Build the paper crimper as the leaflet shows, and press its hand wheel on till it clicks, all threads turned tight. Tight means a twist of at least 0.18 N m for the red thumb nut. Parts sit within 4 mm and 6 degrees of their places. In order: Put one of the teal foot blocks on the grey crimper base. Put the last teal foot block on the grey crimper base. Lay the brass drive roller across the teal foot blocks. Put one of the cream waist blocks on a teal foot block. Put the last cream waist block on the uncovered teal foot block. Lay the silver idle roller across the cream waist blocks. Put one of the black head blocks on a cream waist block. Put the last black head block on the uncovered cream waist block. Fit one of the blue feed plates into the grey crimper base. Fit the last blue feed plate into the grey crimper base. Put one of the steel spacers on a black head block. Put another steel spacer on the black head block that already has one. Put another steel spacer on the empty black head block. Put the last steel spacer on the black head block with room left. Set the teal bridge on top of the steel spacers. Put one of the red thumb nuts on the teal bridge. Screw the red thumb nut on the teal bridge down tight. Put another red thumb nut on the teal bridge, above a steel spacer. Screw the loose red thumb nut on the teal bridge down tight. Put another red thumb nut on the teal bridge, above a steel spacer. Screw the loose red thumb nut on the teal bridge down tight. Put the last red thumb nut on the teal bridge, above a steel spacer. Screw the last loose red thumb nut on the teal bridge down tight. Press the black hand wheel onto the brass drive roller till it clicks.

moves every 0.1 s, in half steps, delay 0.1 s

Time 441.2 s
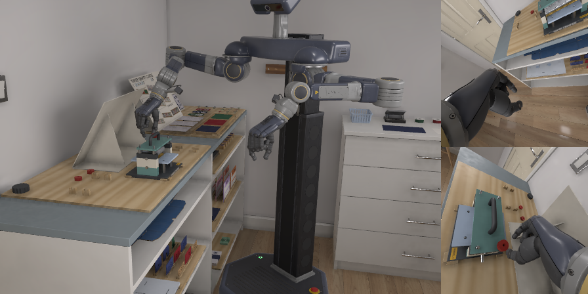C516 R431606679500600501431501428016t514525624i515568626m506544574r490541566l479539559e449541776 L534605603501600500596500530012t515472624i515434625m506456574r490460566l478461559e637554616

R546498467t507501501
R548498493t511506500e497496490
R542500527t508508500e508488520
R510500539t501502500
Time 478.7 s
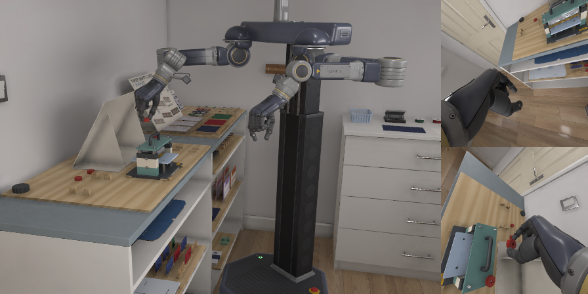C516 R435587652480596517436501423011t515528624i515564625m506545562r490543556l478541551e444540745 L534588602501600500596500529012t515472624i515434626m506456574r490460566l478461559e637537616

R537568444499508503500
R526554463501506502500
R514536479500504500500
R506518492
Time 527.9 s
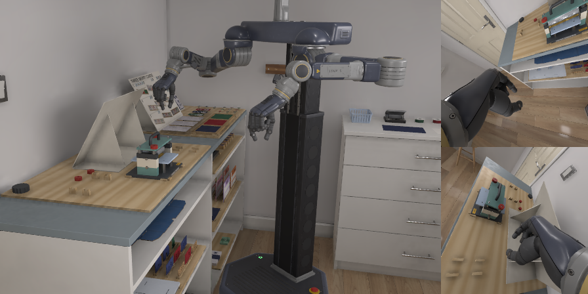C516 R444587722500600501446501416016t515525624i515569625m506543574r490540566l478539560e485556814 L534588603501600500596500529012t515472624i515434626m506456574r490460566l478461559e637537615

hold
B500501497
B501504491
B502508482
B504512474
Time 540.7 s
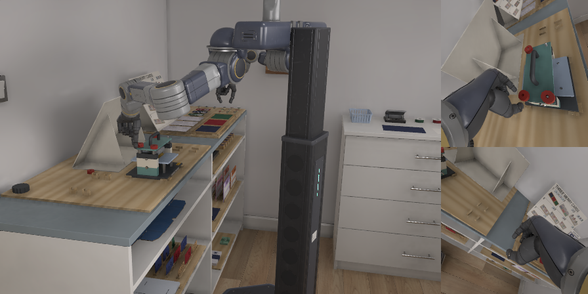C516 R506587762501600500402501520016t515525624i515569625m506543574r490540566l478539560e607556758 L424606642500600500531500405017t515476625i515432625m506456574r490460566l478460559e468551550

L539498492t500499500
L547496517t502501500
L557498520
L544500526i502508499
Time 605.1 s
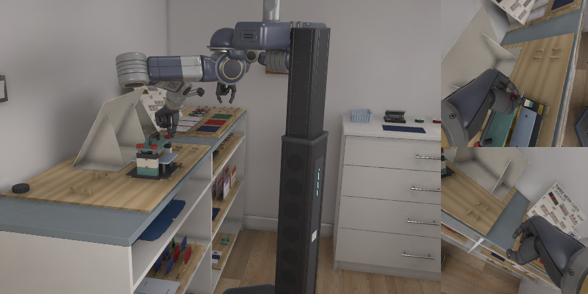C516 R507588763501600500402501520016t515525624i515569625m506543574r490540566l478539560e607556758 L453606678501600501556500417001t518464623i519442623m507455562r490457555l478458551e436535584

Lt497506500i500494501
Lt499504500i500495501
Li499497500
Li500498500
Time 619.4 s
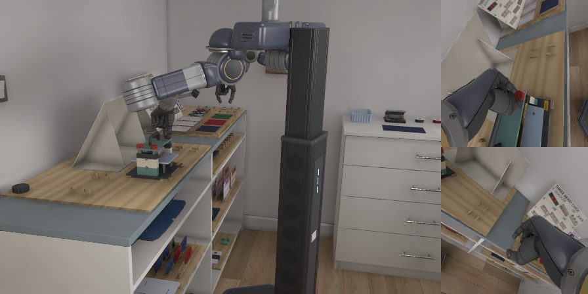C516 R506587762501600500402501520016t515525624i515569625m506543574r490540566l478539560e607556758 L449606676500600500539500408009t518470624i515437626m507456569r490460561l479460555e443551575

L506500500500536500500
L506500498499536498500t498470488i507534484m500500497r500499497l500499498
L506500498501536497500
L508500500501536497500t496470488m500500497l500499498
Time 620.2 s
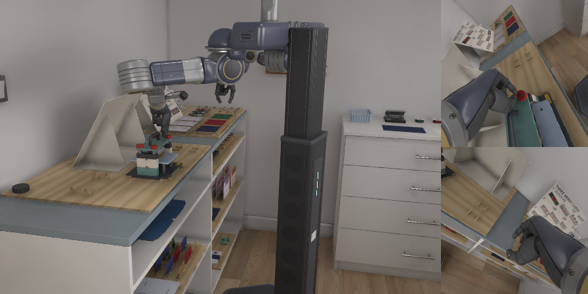C516 R506588763501600500402501520016t515525624i515569625m506543574r490540566l478539560e607556758 L448606677499600501493501400000t511449617i516443625m507456563r490458557l478459551e441539574

Li506528486r500498499
L505498494500500500500t506495499i505526488
Lt506495498i505527487
Lt506493497i505527487
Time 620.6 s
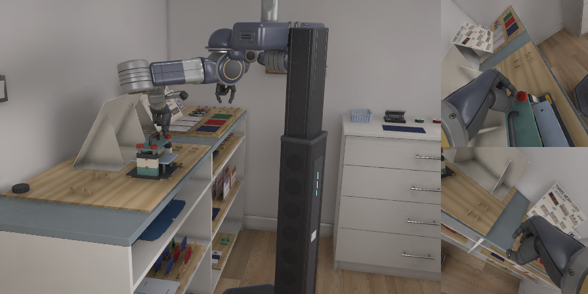C516 R506587762501600500402501520016t515525624i515569625m506543574r490540566l478539560e607556757 L448606678499600501493501400000t511449617i516444625m507455563r490457556l478459551e441539575

Lt506492497i505528487
hold
L501500496500500500500
L501500496t506490496i505528486
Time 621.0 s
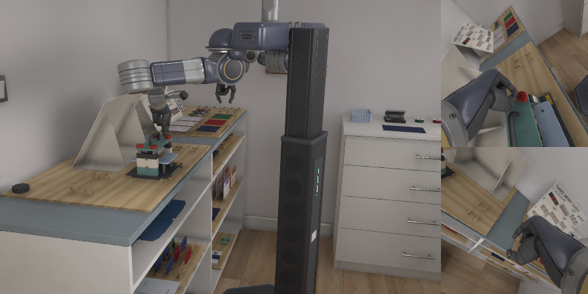C516 R506588762501600500402501520016t515525624i515569625m506543574r490540566l478539560e607556758 L448606678498600501493501400000t511450618i517445626m507455563r490457556l478459551e441539575

Lt506490495
Li505526487
L501500497500500500500t506491494i506526487
hold
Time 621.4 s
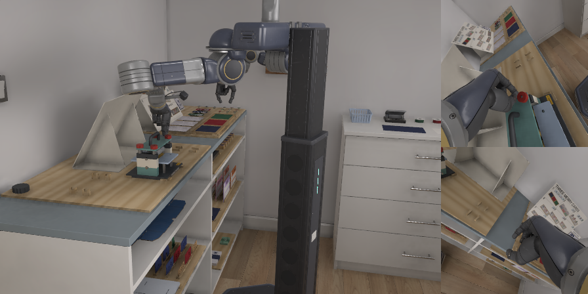C516 R506588762501600500402501520016t515525624i515569625m506543574r490540566l478539560e607556758 L447606678498600501493501400000t511451618i516447625m507455563r490457556l478459551e441539575

Lt506491494i507524488
Li506523489
Lt505492494i506522489
Lt504500498i505512495m499500502r500501502l500500501
Lt503515503i502493502m499501504r500502505l500501503
L502498493t502524504i499479503m499500508r500504507l500501505
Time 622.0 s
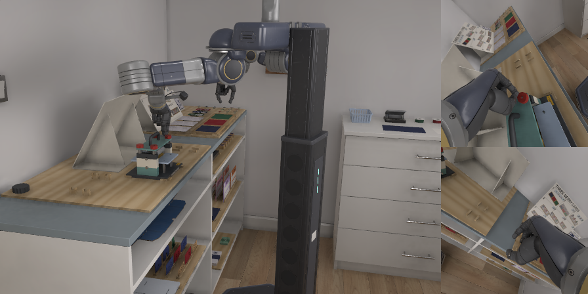C516 R506588762501600500402501520016t515525624i515569625m506543574r490540566l478539560e607556758 L447606679498600502493502400000t513453616i521448625m506455564r490457557l478459552e441540576

Lt501522505i494478502m500500506r500502507l500501504
Lt503519505i496485500m500500506
Lt503512504i498497499m500501504r500499503l500500502
Lt501504502m500501503r500500502
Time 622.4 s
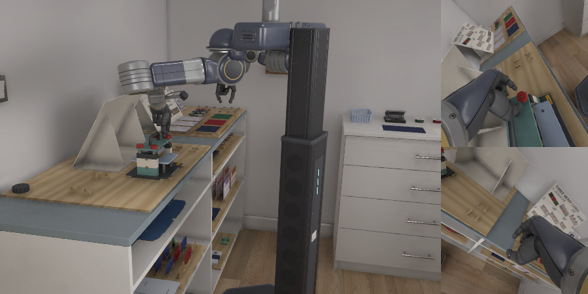C516 R506587762501600500402501520016t515525624i515569625m506543574r490540566l478539560e607556758 L448606678498600501493501400020t514476622i517427627m506456571r490460564l478460556e441539575

L499500498499496498500t500498501i500502499
L510500491497478497500i499502499l501500501
L518500484497456497500t499497500i499501500
L515498487500446500500t500498500i499500500
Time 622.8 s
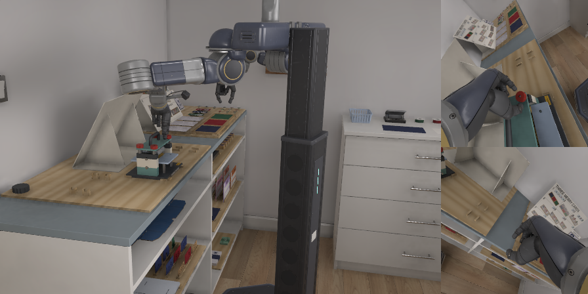C516 R506588762501600500402501520016t515525624i515569625m506543574r490540566l478539560e607556758 L449607677500600500505500400020t515478624i516429626m506457574r490460566l478460558e441539575

L506498494500442500500l500501501
L502498499500440500500
L501500502501446502500
L498498501501466502500
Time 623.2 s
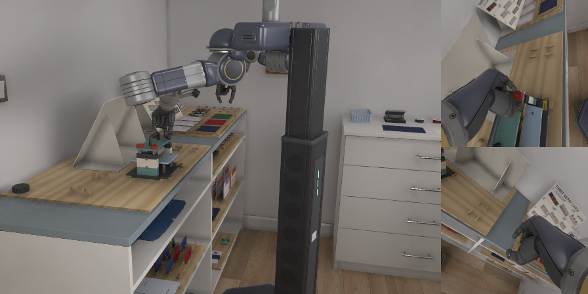C516 R506587762501600500402501520016t515525624i515569625m506543574r490540566l478539560e607556758 L450606676500600500546500411019t515477624i515429626m506457574r490460566l478461559e442547575

hold
L501500497500498500500
L503500497
Lt500499500
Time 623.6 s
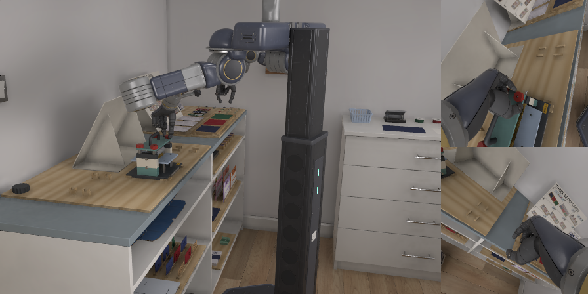C516 R506587762501600500402501520016t515525624i515569625m506543574r490540566l478539560e607556758 L450606676500600500555500417019t515477624i515429626m506457574r490460566l478461559e441552578

L504500499
Lt500498500i500506500
L504500499t500490500i501512500
Lt500490501i500507500
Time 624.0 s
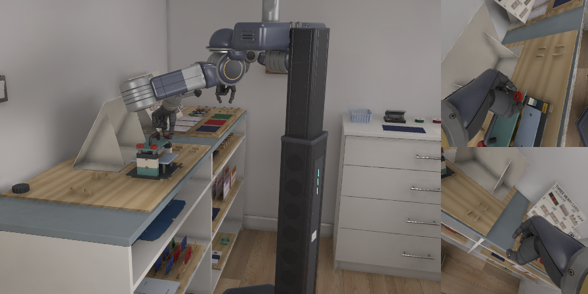C516 R506587762501600500402501520016t515525624i515569625m506543574r490540566l478539560e607556758 L450606676500600500555500417016t515475624i515432626m506457574r490460566l478461559e441552578

Lt500490501i500505500
Lt501496498i501511497
Lt502485494i504523492m500500497r500500497l501500498
L500500500500502500500t503475489i506533485
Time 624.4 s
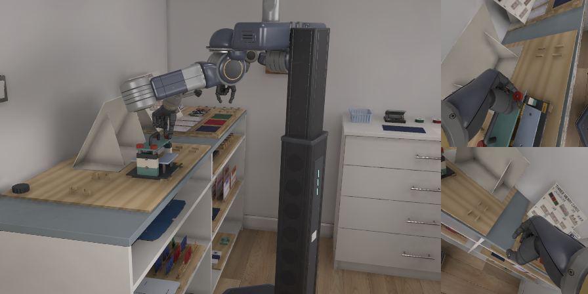C516 R506587762501600500402501520016t515525624i515569625m506543574r490540566l478539560e607556758 L450606676500600500555500417011t515471625i515435627m506457574r490460566l478461559e441552578

L502500499500516500500t503473489i505533485m500500497r500500497l501499497
L503500497500528500500t504470488i505534484m500500497r500500497
L503498495500534500500i506533485m500500497r500500497l500500498
L503498497500536500500m500500497r500500497l500500498
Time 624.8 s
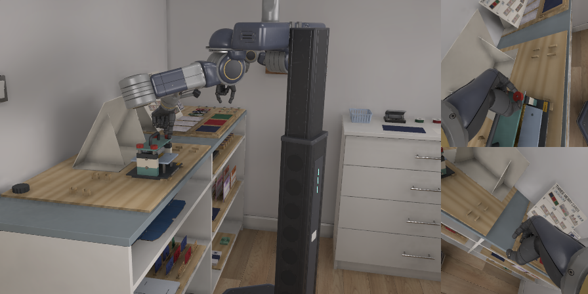C516 R506587762501600500402501520016t515525624i515569625m506543574r490540566l478539560e607556758 L450607676500600500546500411009t516471624i516438626m506456570r490460563l479460556e442549576

L504500499500536500500t501471488m500500497r500500497l500500498e496454495
L506500498499534498500
L506498498499534498500t498471488i507534484m500500497r500499497l500499498
L506498498500536500500
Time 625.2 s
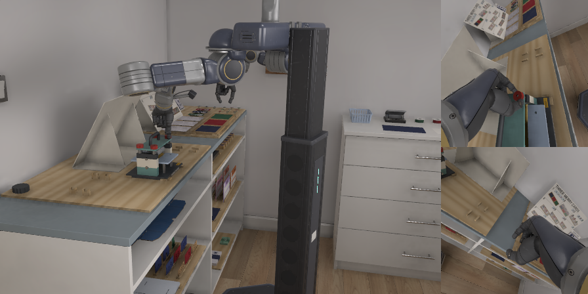C516 R506587762501600500402501520016t515525624i515569625m506543574r490540566l478539560e607556758 L450607676500600500521500402009t520470624i515437626m506456567r490460559l479460554e441540575

L508500498502538499500t494472489m500500497l500499498
L508498498501534497500
L508498498499522498500t491472489m500499498r500499499l500499499e496490508
Le496494508
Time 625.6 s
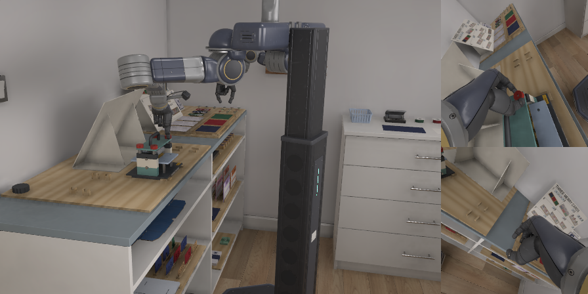C516 R506587762501600500402501520016t515525624i515569625m506543574r490540566l478539560e607556758 L449606676500600500496500400008t524469623i515437626m506456564r490459557l478459551e441535575

Lt489473489i507535483r499498499
hold
L503498497500500500500t488473489i507536483
hold
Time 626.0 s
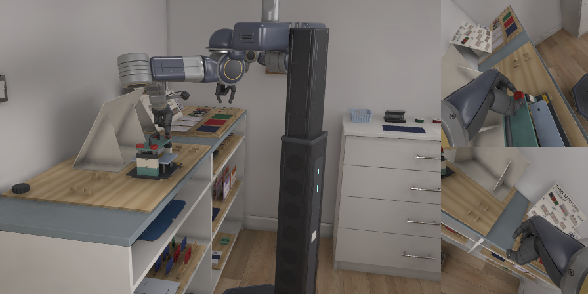C516 R506587762501600500402501520016t515525624i515569625m506543574r490540566l478539560e607556758 L449606676500600500493500400009t524469624i515437626m506455563r490458556l478458551e441534575

Lt487472489
Lt486472488i507536482
L501500497500500500500
hold
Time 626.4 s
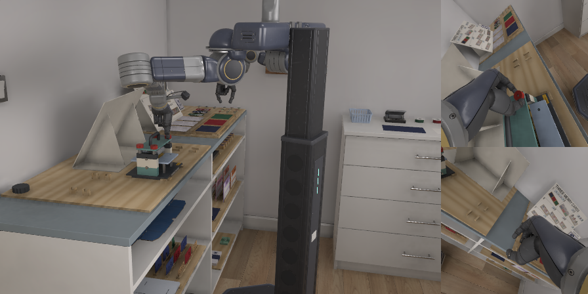C516 R506587762501600500402501520016t515525624i515569625m506543574r490540566l478539560e607556758 L449606676499600500494500400009t523470624i515437626m506455563r490458556l478458551e441534575

Lt502480492i506535482
Lt509496500i505528486
Lt509496500i505528486
hold
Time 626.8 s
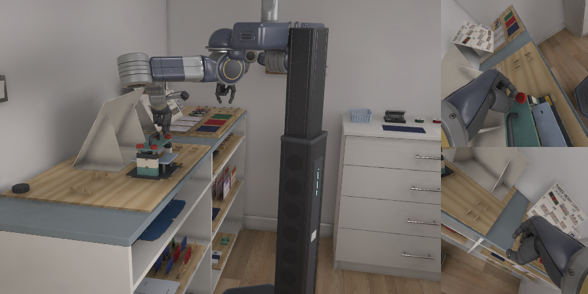C516 R506588763501600500402501520016t515525624i515569625m506543574r490540566l478539560e607556758 L448607678499600501494501400000t510448616i517445625m506455563r490458556l478458551e440535576

Lt507495498
Lt507496497i506529485
Li506528485r500499500
Lt506504501i504518492m500500502r500500502l500501501
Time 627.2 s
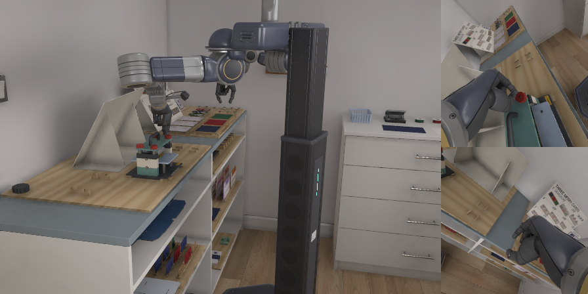C516 R506588763501600500402501520016t515525624i515569625m506543574r490540566l478539560e607556758 L448606678499600501494501400000t510448616i516444625m506455563r490458556l478458551e440535575

Lt504518506i501500499m500501507r500501503l501502505
Lt503527507i499487501m500500508r500502508
Lt501529508i493486501m500500506r500501505
Lt504532509i496487500m500500506l500500502
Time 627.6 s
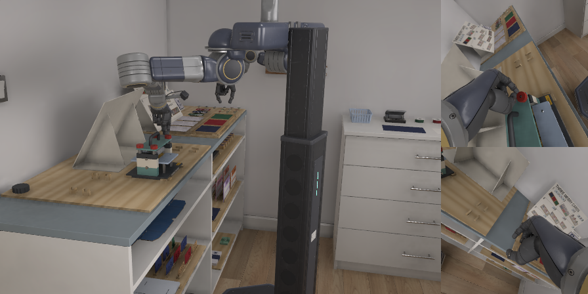C516 R506588763501600500402501520016t515525624i515569625m506543574r490540566l478539560e607556758 L448606678499600501494501400000t511450616i519440626m506456568r490459560l478460555e441534575

Lt506533508i497495499m500501504r500500502l500500502
Lt507531506i499500499
Lt507530505r500500502l500500502
Lt507527504i500501500r500500502
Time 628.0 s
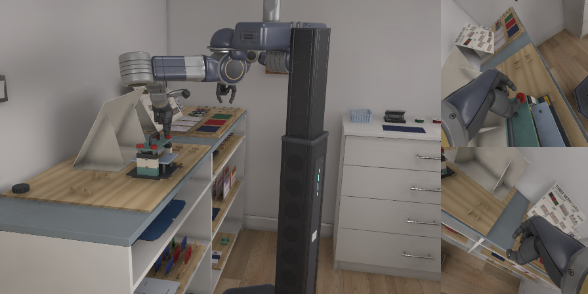C516 R507588762501600500402501520016t515525624i515569625m506543574r490540566l478539560e607556758 L449604677499600502494502400010t514468621i515429626m506457574r490459564l478460558e441534575

Lt506525504
Lr500501501l501501501
Lt497493500
Lt495485499
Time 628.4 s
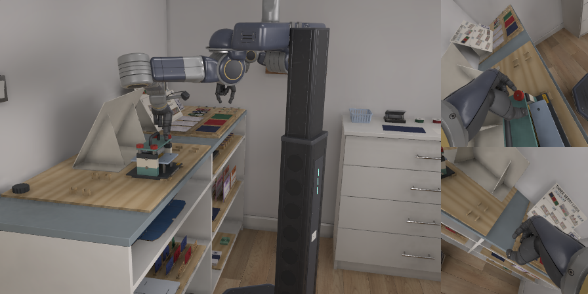C516 R506588762501600500402501520016t515525624i515569625m506543574r490540566l478539560e607557758 L449607676500600500494500400034t521492625i515430626m506457574r490459566l478460559e441535575

Lt495483498
Lt497488498
Lt499496499
L501494497
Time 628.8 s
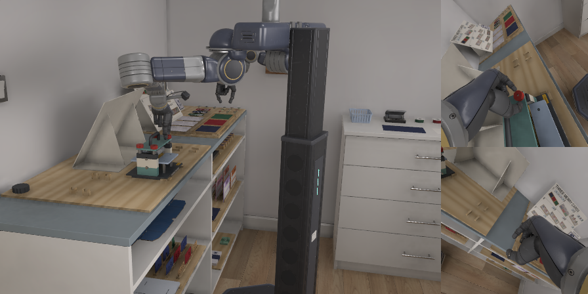C516 R506587762501600500402501520016t515525624i515569625m506543574r490540566l478539560e607556758 L449607676499600500494500400016t515474624i515430626m506457574r490460566l479461559e441535575

L505488494500502500500t500502501
L496472489
L478450482499496504500
L460428473500488506500e525452471
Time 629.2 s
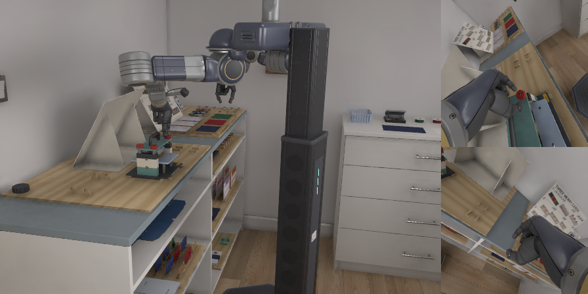C516 R506587762501600500402501520016t515525624i515569625m506543574r490540566l478539560e607556758 L449604675499600500493500400018t515476624i515430626m506457574r490460566l479461559e441533574

L447414464499484509500
L441410458499482511500
L438412456499480511500e538476459
L439434452499480511500t500508500i499492500e534496462
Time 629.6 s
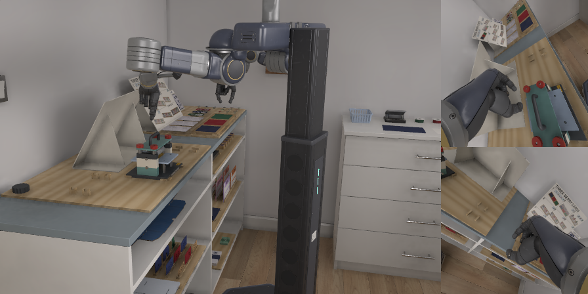C516 R506587762501600500402501520016t515525624i515569625m506543574r490540566l478539560e607557758 L438586668493600499504500400018t515476625i515430626m506457574r490460566l479461559e449523566

L440468443499480511500t500516500i499484500
L446510435497480511500i500486500
L452550427497482511500
L450570426497482511500e537532465
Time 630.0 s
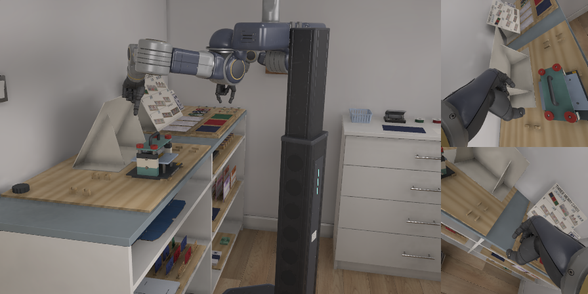C516 R506587762501600500402501520016t515525624i515569625m506543574r490540566l478539560e607556758 L423580654484599496521500402039t515490625i515415626m506457574r490460566l479461559e457523557

L440570429497480511500e528526477
L428560436495480512500e512524490
L412552446495480512500e496526501
L402546453495482510500e484526509
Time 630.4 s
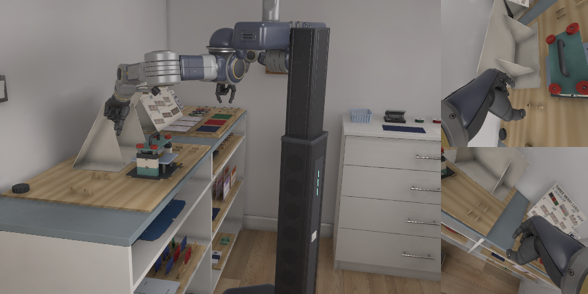C516 R506587762501600500402501520016t515525624i515569625m506543574r490540566l478539560e607556758 L408594639477597491536500407042t515492624i515414626m506457574r490460566l479461559e463530551

L397540457495482510500e472526519
L393538458493480513500e467522523
L393538460493480513500e465528530
L395538459495480510500e464528532
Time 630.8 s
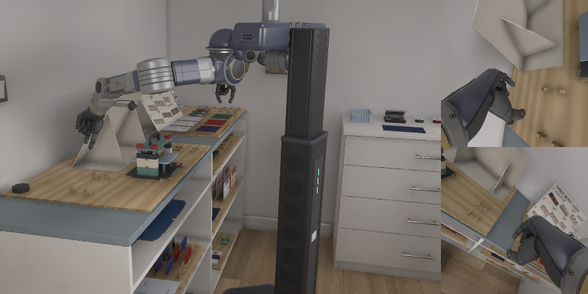C516 R506588762501600500402501520016t515525624i515569625m506543574r490540566l478539560e607557758 L384604629472594483549499413042t515492624i515414626m506457574r490460566l479461559e458536555

L395538459495482512500e463530537
L397538459495482512500e462534541
L400538456495482510500e464532545
L406542454493482511500e465536549
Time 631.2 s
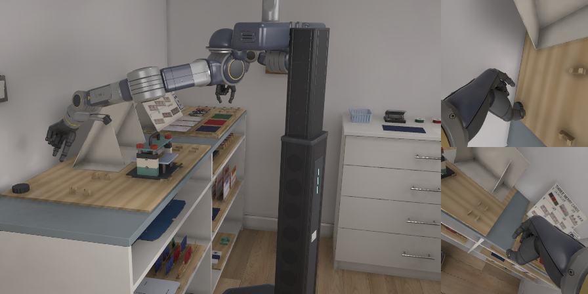C516 R506587762501600500402501520016t515525624i515569625m506543574r490540566l478539560e607556758 L363612621468592476559499419042t515492624i515414626m506457574r490460566l479461559e450542562

L412542452493482511500e468536552
L421538455495484510500e467538556
L431534461496486508500e470534559
L449524472495490506500e478528551
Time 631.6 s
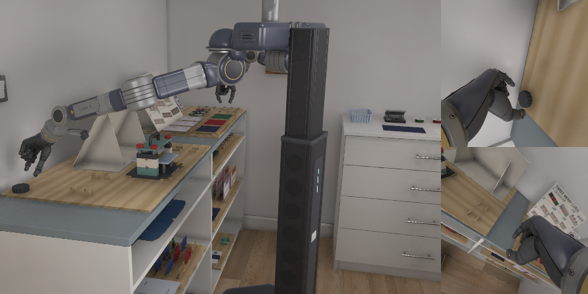C516 R506587762501600500402501520016t515525624i515569625m506543574r490540566l478539560e607556758 L342623609467588466570499429042t515492624i515414626m506457574r490460566l479461559e443550573

L470512484497494505500
L487506493499496504500
hold
hold
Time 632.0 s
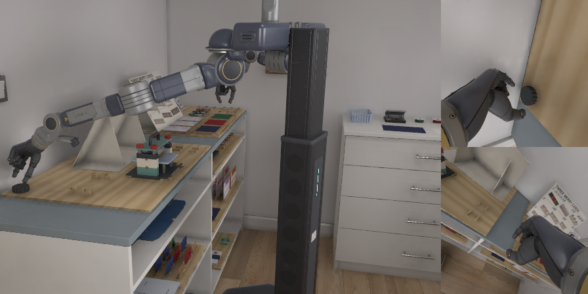C516 R506587762501600500402501520016t515525624i515569625m506543574r490540566l478539560e607557758 L336626605466587463574500432042t515492624i515414626m506457574r490460566l479461559e440555581

hold
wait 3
L503496501
hold
hold
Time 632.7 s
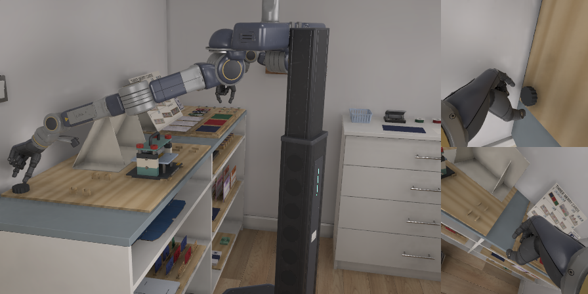C516 R506587762501600500402501520016t515525624i515569625m506543574r490540566l478539560e607557758 L336626605466587463574500432042t515492624i515414626m506457574r490460566l479461559e440555581

hold
L503508501
L502522499
L502534499
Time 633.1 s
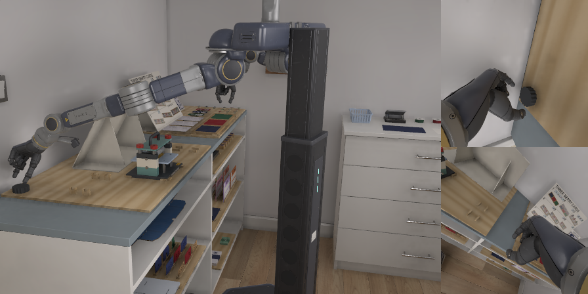C516 R506587762501600500402501520016t515525624i515569625m506543574r490540566l478539560e607557758 L336626605466587463574500432042t515492624i515414626m506457574r490460566l479461559e440555581

L502536499t500496500i500503500
L502528499t500490500i500510500
L502514499t500495500i500504500r500500499
L504504499t501499500r500499500
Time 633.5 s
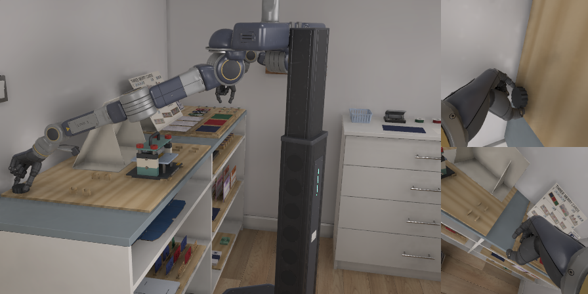C516 R506587762501600500402501520016t515525624i515569625m506543574r490540566l478539560e607557758 L335634605466587463574500432033t515486625i515420626m506457574r490460566l479461559e440560585

Lt501501500i500502500
Lt501493499i501511499m500500499r500500499l500500499
Lt501484498i502518497m500500497r500500497l500500497
Lt501480497i502520496l501500497
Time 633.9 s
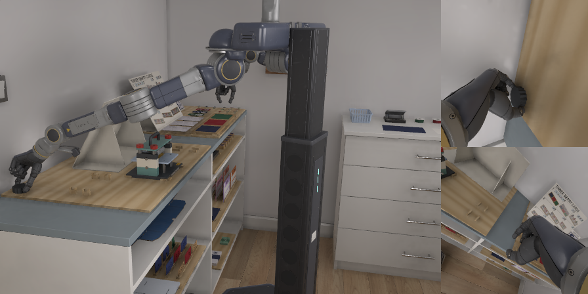C516 R506587762501600500402501520016t515525624i515569625m506543574r490540566l478539560e607557758 L336634605466587463574500432031t515486624i515423626m506457574r490459566l479461559e440561585

L503496501m500500497r500500497
L504490501499500498500t501478496i502520496m500500497r500500497l501499498
L507476502499502496500m500500497l501500498
L519450509500508492500t501480496m500500497r500500497l500500498
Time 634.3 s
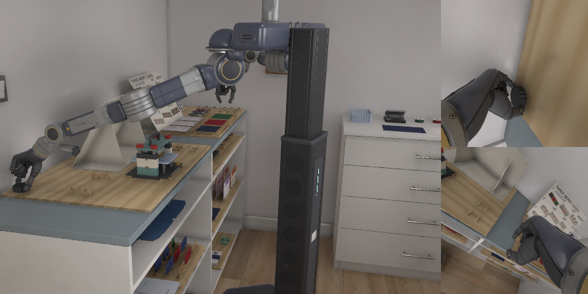C516 R506587762501600500402501520016t515525624i515569625m506543574r490540566l478539560e607557758 L336634605467587463574500432029t515484624i516424625m506456570r490460562l479461556e440560585

L534426515500514485500t501481497i501519496m500500497r500500497l500500498e501450462
L547404523499520477500t501482497i501518496m500500497l500500498e499434465
L558390532497526470500t501483497m500500497r500499497l500499498e499428475
L566386536494528468500t501485497i502516497m500500497e497426484
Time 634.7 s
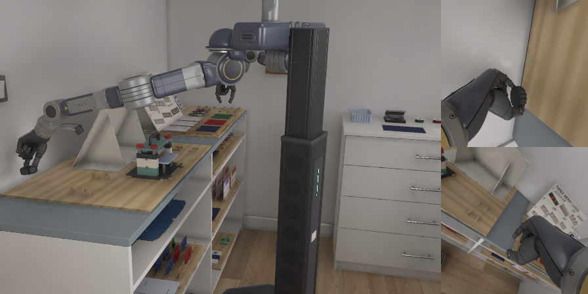C516 R506587762501600500402501520016t515525624i515569625m506543574r490540566l478539560e607556758 L344616610474590466564489424029t515484624i515424625m506456566r490460559l479460553e441550577

L568386537492528469500t501486498i502515498m500499498l500499499
L569392539491526469500i501514498r500499499l500499499
L569402541491526469500m500499499
L569434539489524472500r499499499l500499499
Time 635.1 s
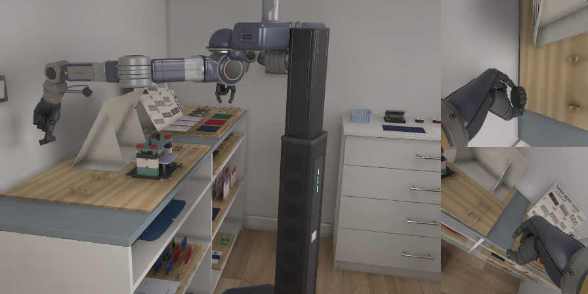C516 R506587762501600500402501520016t515525624i515569625m506543574r490540566l478539560e607557758 L358593618487592464543472414030t516484624i515424626m506456563r490459557l478459551e441535575

L564466537490522476500t500487498r499499499e490468522
L548490527492516481500t500488499i502513498
L531504518495508489500t500489499i502512498
L517506507498504494500r500499500
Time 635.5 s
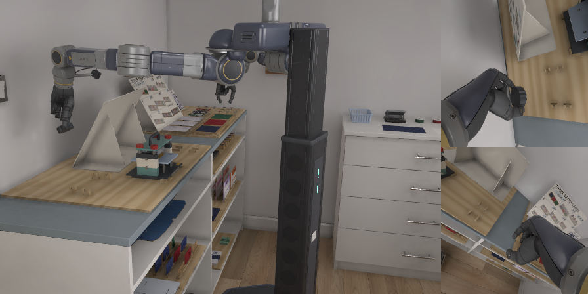C516 R506587762501600500402501520016t515525624i515569625m506543574r490540566l478539560e607557758 L370587624496591458525461412030t516485624i515424626m506455563r490458556l478458551e440528578

hold
Lt500486498i501513498
L502500499t500485498i501514498
hold
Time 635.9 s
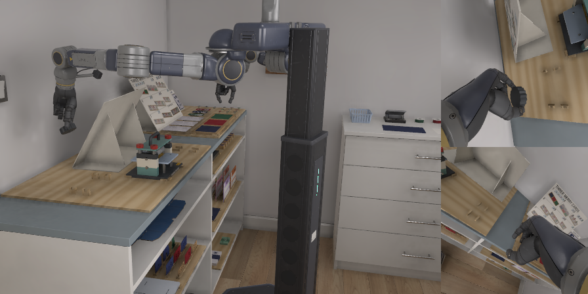C516 R506587762501600500402501520016t515525624i515569625m506543574r490540566l478539560e607557758 L372588625497591458524460411030t515485624i515424625m506455563r490457556l478458551e439528578

hold
Lt501487498i502513498 B500500495
Lt501488498i502512498 B500500482
Lt500489498 B500500465
